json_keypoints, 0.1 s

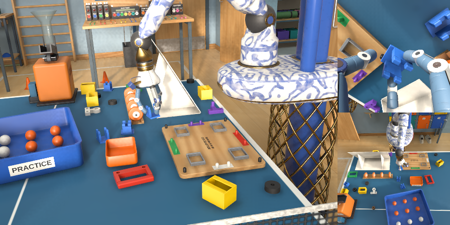R 493 52 100, -9 7 -99, 27 -96 -9, 47, tips 0 -39 147, 25 11 149, -25 11 149. Base. Camera 604 1261 566, -13 -92 -37, -99 16 -5
{"arm": {"points": [503.5, 44.2, 219.3, 483.8, 83.9, 102.9, 502.0, 20.2, 97.1], "thumb": [0.0, -38.6, 146.5], "index": [25.2, 11.5, 149.2], "middle": [-25.1, 11.3, 149.1]}, "base": [0.0, 0.0, 0.000]}

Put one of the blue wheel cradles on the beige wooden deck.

{"arm": {"points": [462.8, 78.2, 216.6, 445.5, 113.1, 100.3, 452.4, 62.3, 95.4], "thumb": [0.0, -39.1, 146.5], "index": [13.3, 9.8, 146.1], "middle": [-13.4, 9.4, 146.1]}, "base": [-0.2, 0.0, 0.000]}
